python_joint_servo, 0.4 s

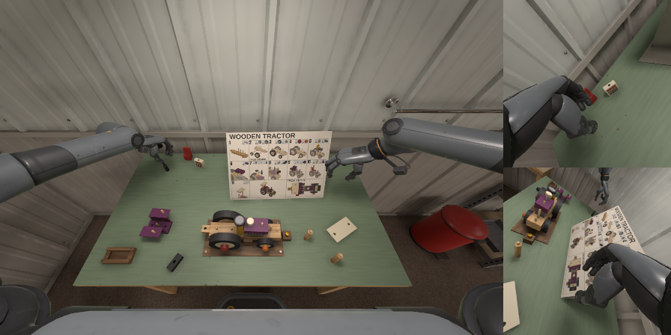R joints 64 90 -80 103 130 -45 -64, 522 -321 1015, 1 0 -100, 34 94 0, 43, tips 17 17 123, 26 77 125, 6 76 124, -13 40 67. L joints 54 74 -72 84 91 -31 -1, 653 375 974, -2 -2 -100, -93 37 1, 31, tips 16 -23 123, 26 -70 124, 6 -70 124, -13 -40 67. Torso joints 777. Base. Head 0 50. Camera 127 0 1527, 64 0 -77, 0 -100 0
right.servo_j([1.109, 1.570, -1.402, 1.803, 2.269, -0.787, -1.114])
right.gripper.move(0.043)
right.move_thumb(0.017, 0.017, 0.123)
right.move_index(0.026, 0.077, 0.125)
right.move_middle(0.006, 0.076, 0.124)
right.move_ring(-0.013, 0.040, 0.067)
left.servo_j([0.938, 1.289, -1.261, 1.474, 1.585, -0.549, -0.021])
left.gripper.move(0.031)
left.move_thumb(0.016, -0.023, 0.123)
left.move_index(0.026, -0.070, 0.124)
left.move_middle(0.006, -0.070, 0.124)
left.move_ring(-0.013, -0.040, 0.067)
torso.move(0.777)
base.move(0.000, 0.000, 0.000)
head.move(0.002, 0.873)

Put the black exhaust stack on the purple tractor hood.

right.move_thumb(0.017, 0.018, 0.123)
right.move_ring(-0.013, 0.041, 0.067)
left.servo_j([0.944, 1.117, -1.363, 1.188, 1.391, -0.446, 0.308])
left.gripper.move(0.030)
left.move_index(0.025, -0.070, 0.124)
head.move(0.002, 0.874)
